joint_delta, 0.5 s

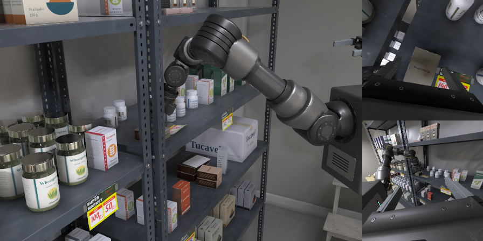R joints 84 38 -25 134 -53 11 -66, 371 -53 663, 8 99 -7, 98 -7 16, 110. L joints 5 130 -15 110 -63 7 -13, 368 680 435, 21 41 -89, 84 -55 -5, 104. Torso joints 889. Camera -750 855 838, 92 -23 -32, -25 -97 -1

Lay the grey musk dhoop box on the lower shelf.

R500499499499500500499500 L489483494502508478502500
